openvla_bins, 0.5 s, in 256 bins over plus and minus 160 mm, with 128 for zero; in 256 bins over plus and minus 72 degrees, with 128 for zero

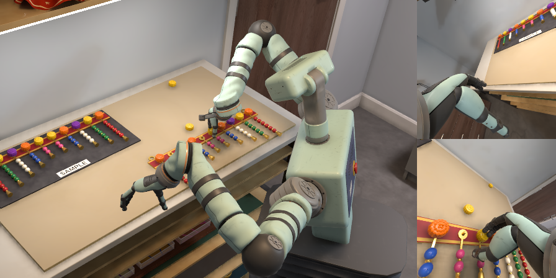R 14 -30 1969, -9 78 61, -16 -62 77, 38, tips 13 14 105, 18 64 105, 3 64 105. L -161 169 1472, -9 79 61, 100 6 6, 81, tips 13 10 103, 18 -89 104, 3 -90 105. Base. Camera 1227, 9 -79 -61

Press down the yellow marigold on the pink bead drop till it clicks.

127 135 133 128 128 128 119 128 128 128 128 128 128 128 128 128 128 128 128 128 128 128 255 128 128 128 128 128 128 128 128 128 128 128 128
